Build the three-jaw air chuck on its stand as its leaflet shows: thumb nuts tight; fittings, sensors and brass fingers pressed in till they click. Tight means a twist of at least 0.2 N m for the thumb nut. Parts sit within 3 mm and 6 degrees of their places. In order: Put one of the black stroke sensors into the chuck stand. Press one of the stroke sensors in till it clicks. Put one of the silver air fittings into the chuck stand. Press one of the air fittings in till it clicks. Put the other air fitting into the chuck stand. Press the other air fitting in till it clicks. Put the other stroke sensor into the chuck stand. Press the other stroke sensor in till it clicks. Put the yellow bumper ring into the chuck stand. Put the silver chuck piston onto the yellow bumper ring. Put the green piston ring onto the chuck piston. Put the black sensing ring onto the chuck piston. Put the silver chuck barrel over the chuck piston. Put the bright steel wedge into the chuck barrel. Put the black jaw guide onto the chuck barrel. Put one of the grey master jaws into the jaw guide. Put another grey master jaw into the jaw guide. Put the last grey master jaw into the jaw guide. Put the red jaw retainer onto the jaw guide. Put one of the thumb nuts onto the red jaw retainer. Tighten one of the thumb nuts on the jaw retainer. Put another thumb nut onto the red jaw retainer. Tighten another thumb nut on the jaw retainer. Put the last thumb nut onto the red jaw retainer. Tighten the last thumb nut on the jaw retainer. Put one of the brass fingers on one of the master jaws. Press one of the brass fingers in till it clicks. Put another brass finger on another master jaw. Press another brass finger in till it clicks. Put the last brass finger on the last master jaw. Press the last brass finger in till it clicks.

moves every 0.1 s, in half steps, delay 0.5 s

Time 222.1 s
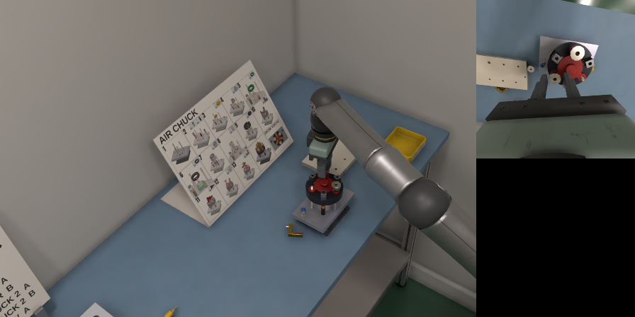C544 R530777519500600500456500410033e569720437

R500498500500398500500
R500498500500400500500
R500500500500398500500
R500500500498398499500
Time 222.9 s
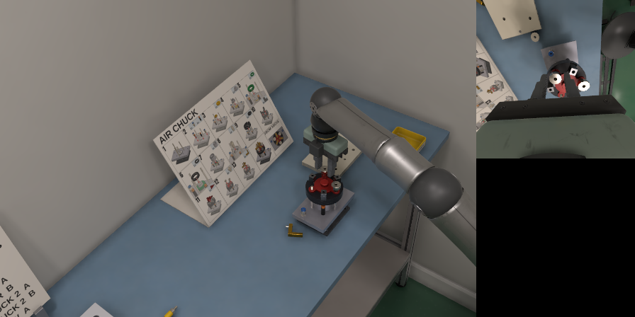C544 R530777519500600500581500442033e576715441

R500500500500400500500
R500500500500398500500
R501500503500398500500
R500500500500398500500
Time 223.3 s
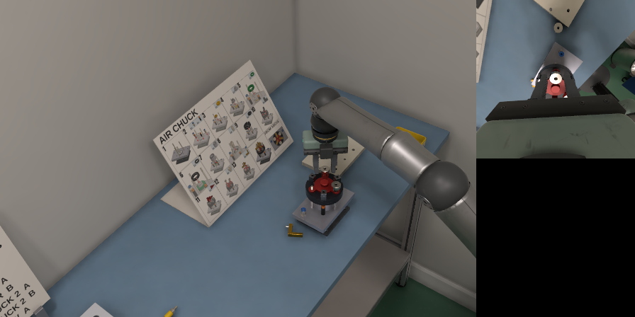C544 R530777519500600500599500517033e579713443

R498500499500398500500e509498508
R500500500500398500500
R500500500500398500500
R500498500500400500500
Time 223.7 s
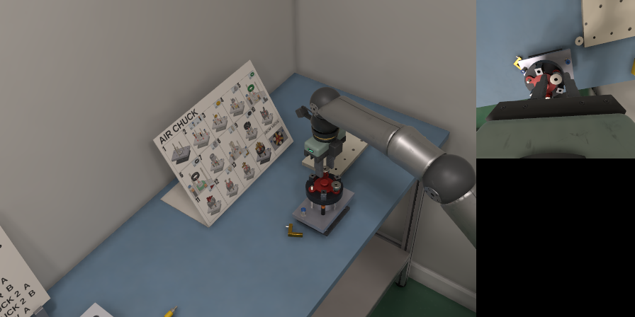C544 R530777519500600500558500582033e583712446

R500500500500400500500
R500500500500398500500
R500500500500398500500
R500500500500398500500
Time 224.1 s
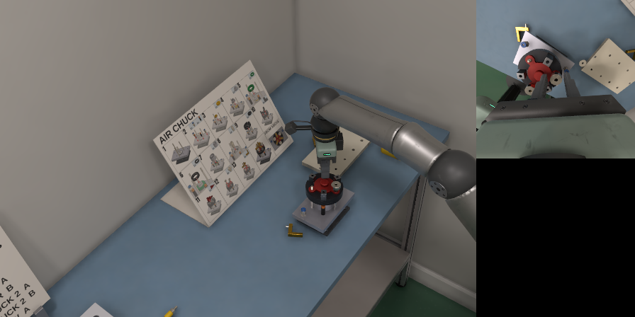C544 R530777519500600500482500598033e586711448

R500500500500398500500
R500500500500398500500e508500510
R500500500500400500500
R500502500500420500500
